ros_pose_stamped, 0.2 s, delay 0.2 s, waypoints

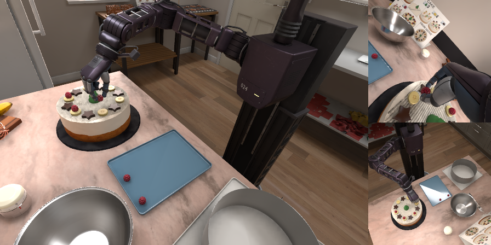R 618 -173 168, 3 1 -100, 95 31 3, 8, tips 12 24 105, 13 52 106, 6 37 61, -8 34 54, -17 33 49. Base. Camera 705 366 527, -47 -59 -66, -83 54 11
pose: {position: {x: 0.6180, y: -0.1733, z: 0.1684}, orientation: {x: 0.585, y: 0.811, z: 0.014, w: 0.010}}
gripper: {position: 0.0078}
thumb: {thumb_x: 0.0124, thumb_y: 0.0240, thumb_z: 0.1048}
index: {index_x: 0.0127, index_y: 0.0522, index_z: 0.1059}
middle: {middle_x: 0.0057, middle_y: 0.0365, middle_z: 0.0605}
ring: {ring_x: -0.0081, ring_y: 0.0342, ring_z: 0.0540}
little: {little_x: -0.0175, little_y: 0.0327, little_z: 0.0488}
base: {forward: 0.0000, left: 0.0000, turn_left: 0.000}

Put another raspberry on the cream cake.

pose: {position: {x: 0.6180, y: -0.1733, z: 0.1264}, orientation: {x: 0.584, y: 0.811, z: 0.015, w: 0.010}}
gripper: {position: 0.0055}
thumb: {thumb_x: 0.0125, thumb_y: 0.0259, thumb_z: 0.1044}
index: {index_x: 0.0129, index_y: 0.0504, index_z: 0.1053}
ring: {ring_x: -0.0082, ring_y: 0.0334, ring_z: 0.0545}
little: {little_x: -0.0176, little_y: 0.0327, little_z: 0.0490}
base: {forward: -0.0001, left: 0.0000, turn_left: 0.000}
